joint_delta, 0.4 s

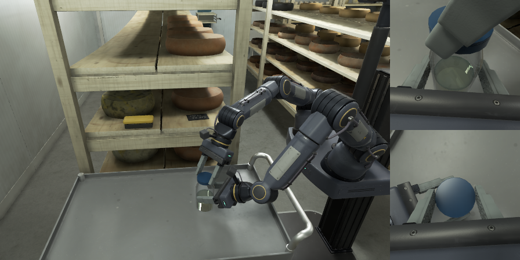R joints -38 78 1 28 -21 56 8, 648 240 992, 41 29 -86, 58 -82 0, 58. L joints 10 47 -16 93 100 45 -144, 646 240 918, 74 -52 -42, -58 -82 1, 68. Torso joints 519. Camera 752 930 1569, -9 -87 -49, -100 10 0

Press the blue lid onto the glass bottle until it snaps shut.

R500500501494501506498518 L499501499500501497497490
